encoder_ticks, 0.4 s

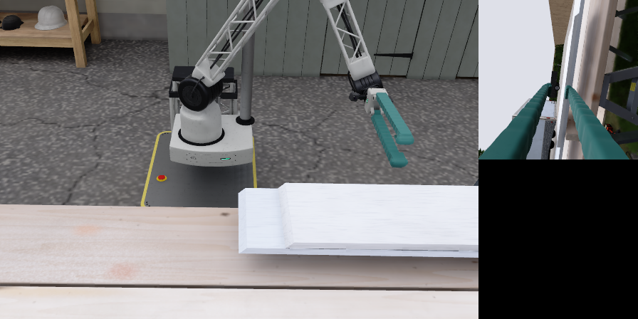R joints -64 28 121 67 -77 62, 770 607 910, 100 0 0, 0 0 -100, 49. Torso joints 108. Camera 1906 115 1655, -82 3 -57, 1 100 3
1324,2369,3429,2809,1172,2755,49,108

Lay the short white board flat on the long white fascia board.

1320,2365,3428,2815,1171,2749,70,108
